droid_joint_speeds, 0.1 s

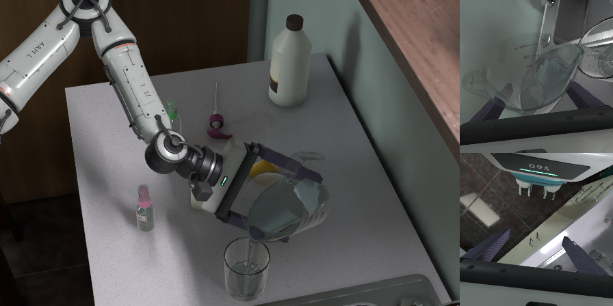R joints 149 8 -100 83 -32 97 -106, 305 17 1233, 0 0 -100, 0 100 0, 128. L joints 9 109 -29 122 19 -49 -139, 508 565 1020, 77 46 -44, -9 -60 -79, 115. Torso joints 346. Camera 903 -213 2063, -40 56 -72, 80 60 2

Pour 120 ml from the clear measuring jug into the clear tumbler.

[0.00, 0.01, 0.00, 0.01, 0.00, 0.00, 0.00, 0.00, 0.03, 0.04, -0.04, 0.03, -0.02, -0.01, 0.03, 0.18, 0.000]
